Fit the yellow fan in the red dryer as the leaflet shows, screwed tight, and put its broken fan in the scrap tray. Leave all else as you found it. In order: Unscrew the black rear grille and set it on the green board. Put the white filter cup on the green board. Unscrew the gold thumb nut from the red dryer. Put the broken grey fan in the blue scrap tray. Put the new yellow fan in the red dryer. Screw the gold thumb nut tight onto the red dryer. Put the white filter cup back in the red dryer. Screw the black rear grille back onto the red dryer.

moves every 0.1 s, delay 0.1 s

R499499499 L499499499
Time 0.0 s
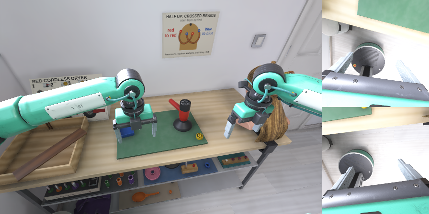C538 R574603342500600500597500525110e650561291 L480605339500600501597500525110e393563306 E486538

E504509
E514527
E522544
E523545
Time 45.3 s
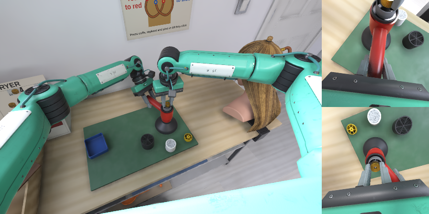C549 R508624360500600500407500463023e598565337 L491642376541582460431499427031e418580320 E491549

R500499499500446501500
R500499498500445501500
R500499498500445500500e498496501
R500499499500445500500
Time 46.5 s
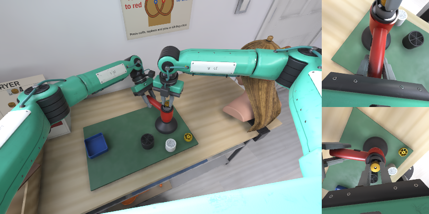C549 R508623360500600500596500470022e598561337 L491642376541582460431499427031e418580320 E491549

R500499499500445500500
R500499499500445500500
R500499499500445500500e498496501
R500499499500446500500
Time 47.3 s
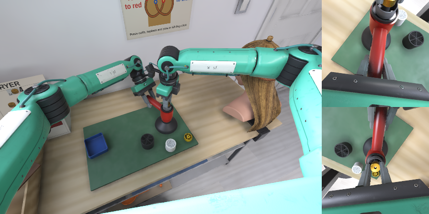C549 R508623360500600500544500590022e597560337 L491642376541582460431499427031e418580320 E491549

hold
hold
hold
R499495499501500500505 L499499499500500500529
R500489500501501500500
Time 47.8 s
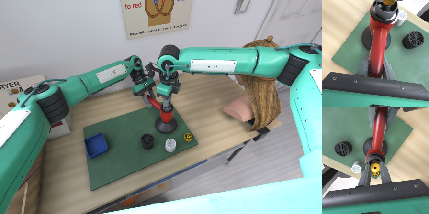C549 R508622360500600500543500590022e598559337 L491642376541582460431499427031e418580320 E491549

R506484505500506500500 L500498498
R513481512500511500500 L499496499
R522483523500515500500 L495490503
R530487531500519500500 L491482507
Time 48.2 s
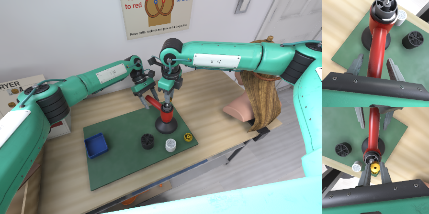C549 R511616363500600500551500586023e600556337 L491641376541582460431499427060e418580320 E491549

R534491536500521500500 L486473512
R535495537500521500500 L485466513501500501500
R535499537501521500500 L495463503506500505500
R535502536501521500500 L508465490511500511493
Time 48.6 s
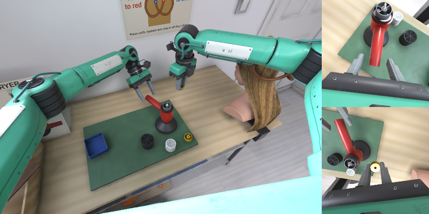C549 R525612378500600500574501567023e607555333 L486631381541582461431499427060e417574321 E491549

R533506534501521499500e504501499 L519471479513500514500
R531510531500520499500e500502501 L526477474513500514500
R523515524500516500500 L529483471512500513500
R515517516501512500500 L530487470512500513500
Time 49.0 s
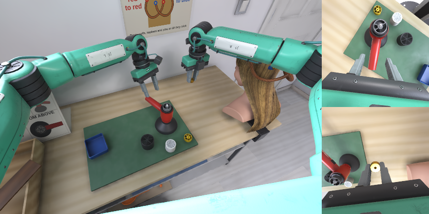C549 R540616394500600500591500541023e610557332 L493619374524594477432500427053e412561322 E491549

R507510508501507499500 L528491472512501513500
L525497474511501511500
L518504480508500509500
L510509488506500506500
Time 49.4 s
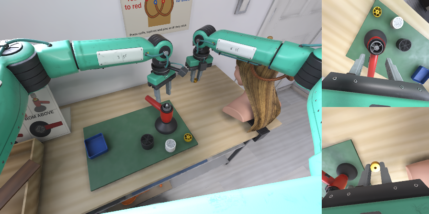C549 R544621398500600500596500530023e609559332 L505616362506600495431500427053e419550323 E491549

L504507495503500503500
hold
hold
L499499498
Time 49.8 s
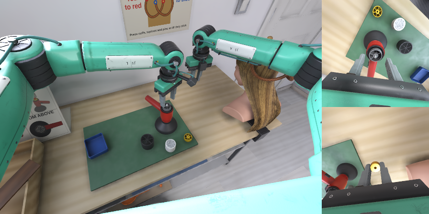C549 R544621398500600500595500530023e609559332 L508619359500600500431500427053e423548323 E491549

hold
hold
L498508499
L497517500
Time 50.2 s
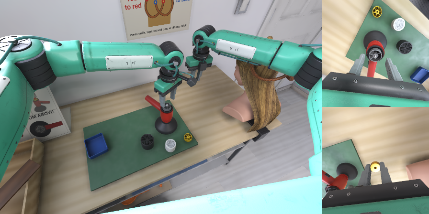C549 R544621398500600500595500530023e609559332 L508619359500600500431500427053e423548324 E491549

L497519500
L499514499500500500493
L500509498
hold
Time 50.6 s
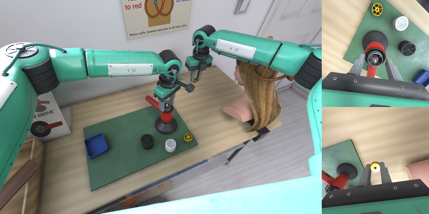C549 R544621398500600500595500530023e609559332 L508626359500600499431499427046e423552324 E491549

L499500499501500500500
L499500499501500500487
L499499499
hold
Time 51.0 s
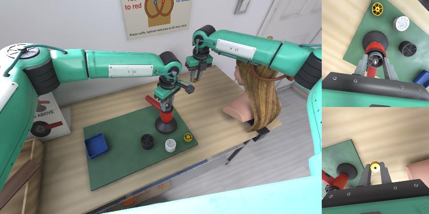C549 R544621398500600500595500530023e609559332 L508627360500600500431500427038e423553324 E491549

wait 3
L499498499
L499493499
L499487499
L499480499
L496476497500499500500
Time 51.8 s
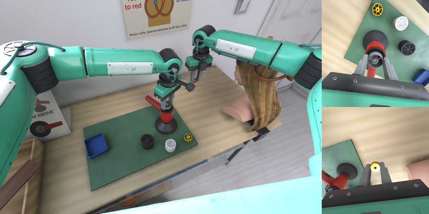C549 R544621398500600500595500530023e609559332 L508623360500600500431500427038e423551324 E491549

L482479492500494500500
L466485487500489500500
L455494483499487500500
L451501481499486500500
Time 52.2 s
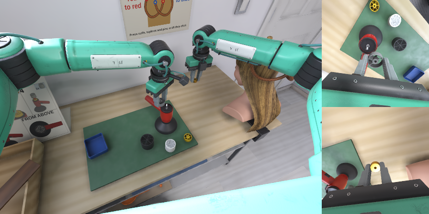C549 R544621398500600500595500530023e609559332 L498616356500600501440500420038e415546322 E491549

L452506481500486500500
L453508481500486501500
L453510481499486501500
L453512481499486500500
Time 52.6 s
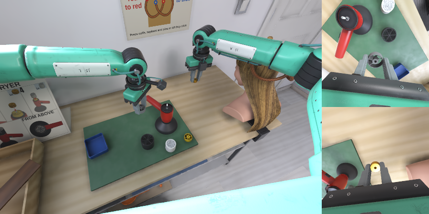C549 R544621398500600500595500530023e609559332 L478619348500600501458500409038e395546315 E491549

L453513481500486500500
L453514482500485500500e464503475
L454516482499486500500e466505474
R500499499 L457517482500486500500
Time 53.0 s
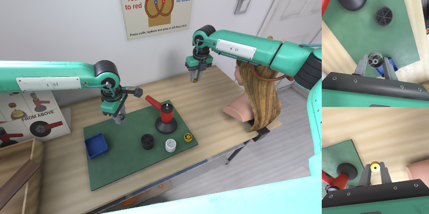C549 R544621398500600500595500530023e610559332 L458625341500600500479500402038e378547304 E491549

L456520482500486501500
L457522483500486501500
L459525484500486500500
L462528485500486500500
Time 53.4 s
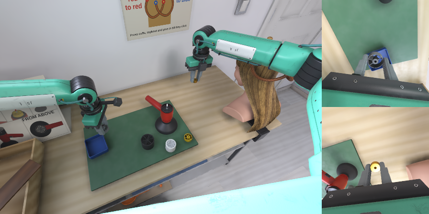C549 R544621398500600500595500530023e609559332 L439635334500600500500500400038e363552291 E491549

L468529487500487500500e484513479
L475531489500488501500e489511485
L485527493500491501500
L492522496500493500500
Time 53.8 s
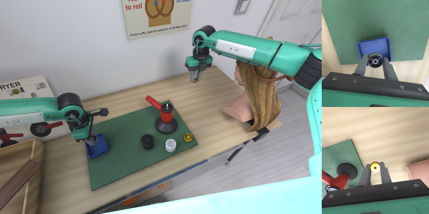C549 R544621398500600500595500530023e610559332 L426648329500600500519500402038e355557281 E491549

L497511498
L499504499
hold
hold
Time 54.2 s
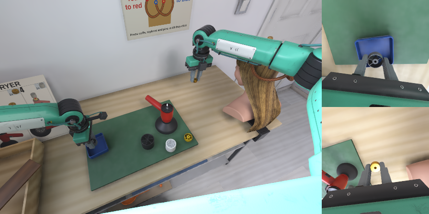C549 R544621398500600500595500530023e610559332 L425652329500600500523500403038e355560280 E491549

hold
hold
L501498500
L502498500
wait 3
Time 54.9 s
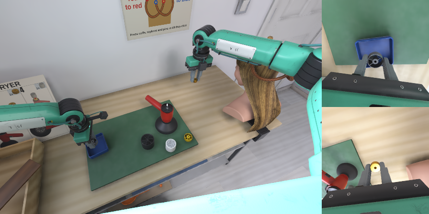C549 R544621398500600500595500530023e610559332 L425652329500600500523500403038e355560280 E491549

L502509499
L504517500
L503519500
L500515500
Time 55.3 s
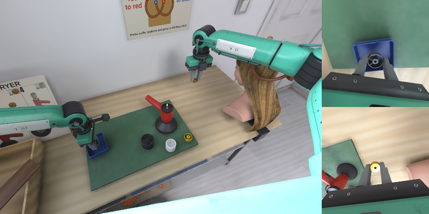C549 R544621398500600500595500530023e610559332 L426657329500600500523500403038e356563281 E491549

L500510498
L500504499
hold
hold
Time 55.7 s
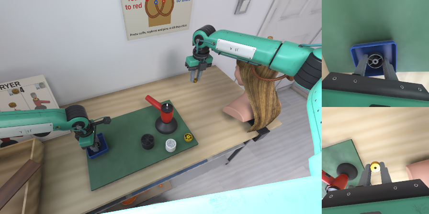C549 R544621398500600500595500530023e610559332 L426661329500600500523500403038e357565282 E491549

L500500499500500500510
L500499499500500500509
hold
hold
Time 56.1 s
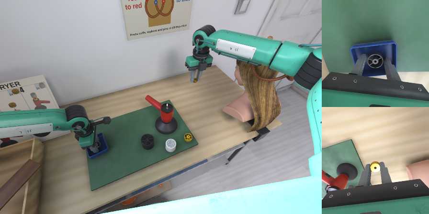C549 R544621398500600500595500530023e610559332 L426661329500600500523500403047e357565282 E491549

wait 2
L500498499
L500490499e501492502
L503482500500502500500e501488503
L515478501500513500500
L529478501500526500500
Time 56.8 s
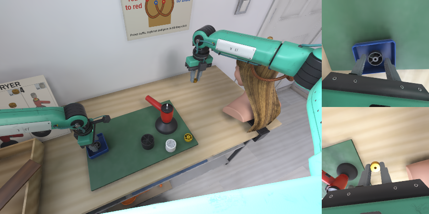C549 R544621398500600500595500530023e610559332 L426657330500600500522500402047e356562282 E491549

L541480504500534500500
L548485504500538500500
L552487504500540500500e534493537
L552489504500540500508e539494537
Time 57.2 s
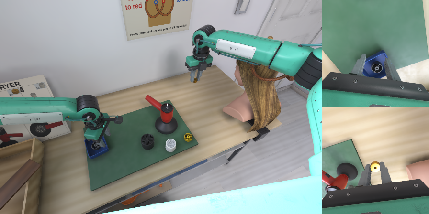C549 R544621398500600500595500530023e610559332 L442649331500600500475500403047e365559293 E491549

L552491504500539499500e540495534
L551493503500539499500e541497531
L552493503500540499500e543499529
L552494504500540499500e544501526
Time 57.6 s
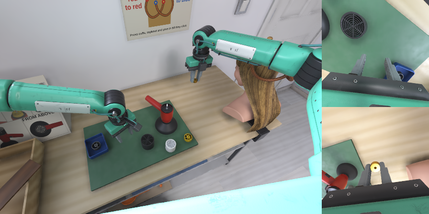C549 R544621398500600500595500530023e609559332 L465646333500600500425499434047e382557308 E491549

L552495504500539499500e546501524
L551497504501536499500e547502521
L552498504501527499500
L551499504501516500500
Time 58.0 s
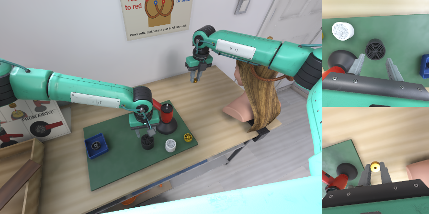C549 R544621398500600500595500530023e609559332 L488644335500600500401500487055e402557318 E491549

L551501504500507500500
L552503503
L552506504
L550509504501500499500
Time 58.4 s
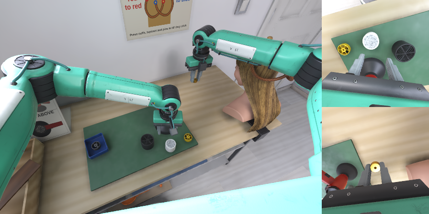C549 R544621398500600500595500530023e609559332 L510645337499600499400499502055e423560324 E491549

L545514503
L538518503
L525521501
L513520500
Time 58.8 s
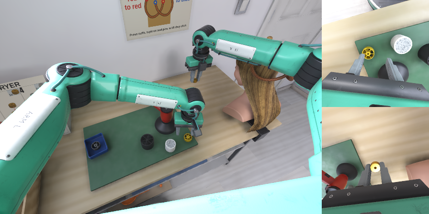C549 R544621398500600500595500530023e609559332 L530651339500600499400500502055e443567324 E491549

L504512500
hold
hold
hold
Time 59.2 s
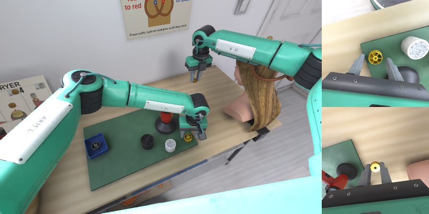C549 R544621398500600500595500530023e609559332 L534656339500600500400500502055e447571324 E491549

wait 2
L498499499
hold
L498499499
hold
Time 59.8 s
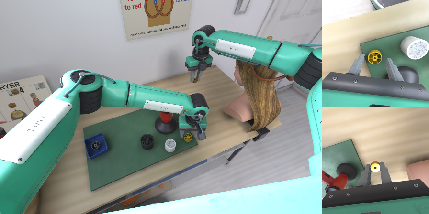C549 R544621398500600500595500530023e609559332 L534656339500600500400500502055e447571324 E491549

hold
hold
L500504501
L500509503
L500510502
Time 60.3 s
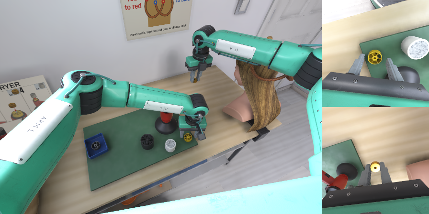C549 R544621398500600500595500530023e609559332 L534658340500600500400500502055e447571324 E491549

L499508501500500500491
L499506499
L499503499
hold
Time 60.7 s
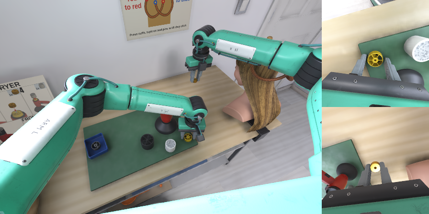C549 R544621398500600500595500530023e609559332 L534661340500600499400500502046e448574323 E491549

hold
L499499499501500500486
hold
L500499499500500500500
